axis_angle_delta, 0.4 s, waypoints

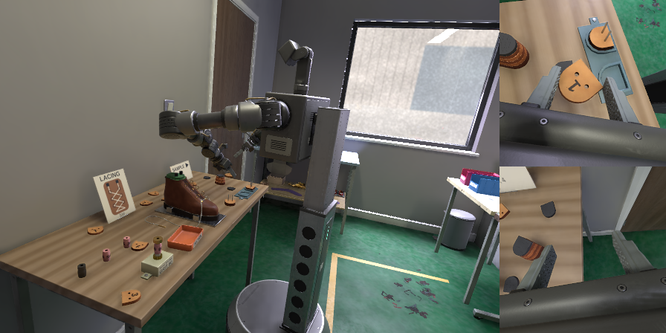R 512 -255 157, 63 23 -74, 34 -94 0, 76. L 391 -2 111, -18 -67 -72, -97 26 0, 58. Base. Camera -401 1191 544, 47 -84 -26, -85 -51 9

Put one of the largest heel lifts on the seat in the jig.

right position: 0.0 0.0 0.0
left position: -7.3 -6.9 -2.4; rotation: 0.00 0.00 -1.00 21.8; gripper: 4.9
base: 0.0 0.0 0.0
